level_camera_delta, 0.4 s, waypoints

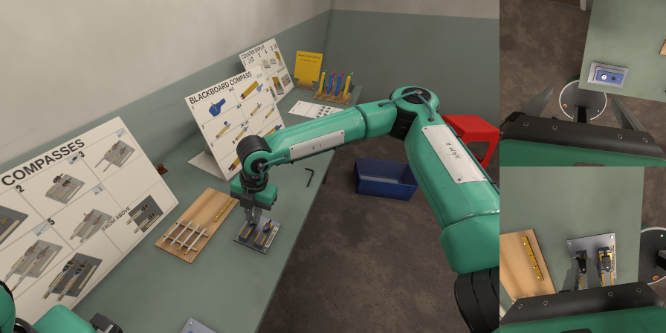R 11 538 469, 0 100 0, 90 1 -44, 14. L -166 341 42, 0 100 0, 46 0 89, 110. Base. Camera 579, 0 61 79, 100 0 0

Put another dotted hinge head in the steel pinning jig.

R500500500500500500515 L500500500500500500500 B500500500
